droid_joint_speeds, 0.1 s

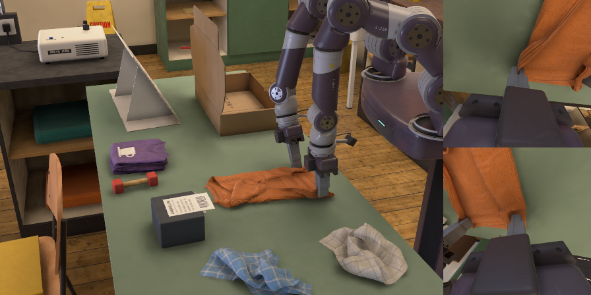R joints -12 29 50 89 53 28 -45, 349 -40 19, -16 35 -92, 10 -92 -37, 0. L joints -14 32 31 117 19 4 3, 312 121 27, -8 -1 -100, 14 -99 0, 4. Torso joints 741. Base. Camera 678 1335 815, -7 -88 -47, -100 8 -1

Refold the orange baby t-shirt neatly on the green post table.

[0.00, 0.00, 0.00, 0.00, 0.00, 0.00, 0.00, 1.00, -0.14, 0.21, -0.56, 0.23, -0.39, 0.17, 0.54, 0.95, 0.000, 0.000, 0.000, 0.00]
